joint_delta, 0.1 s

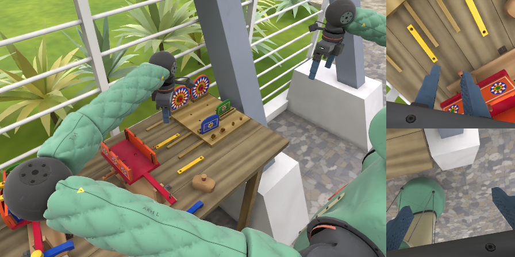R joints 128 86 -96 134 -66 111 -128, 450 -440 302, 0 0 -100, 0 -100 0, 110. L joints 106 36 -97 106 -77 89 -68, 735 71 192, 0 -1 -100, -68 74 -1, 30. Torso joints 553. Base. Camera 103 526 833, 54 -50 -67, -68 -73 0

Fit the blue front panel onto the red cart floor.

L500452492486502484626500 B500500500
